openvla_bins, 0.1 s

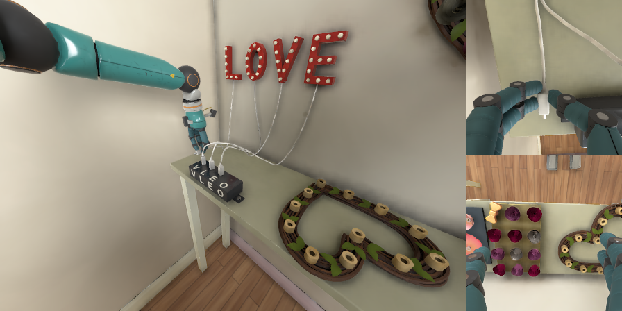R 329 53 45, 0 87 49, -78 -31 55, 126, tips 0 -75 146, 12 74 147, -12 74 147. L -118 -25 581, 7 84 54, 63 39 -67, 6, tips 0 11 144, 12 -10 145, -12 -12 146. Base. Head 39 29. Camera 310, 0 -87 -48

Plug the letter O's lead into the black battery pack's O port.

128 128 128 128 128 128 255 128 128 128 128 128 128 128 128 128 125 122 119 138 132 119 0 128 128 128 128 128 128 128 128 128 128 128 128 128 128
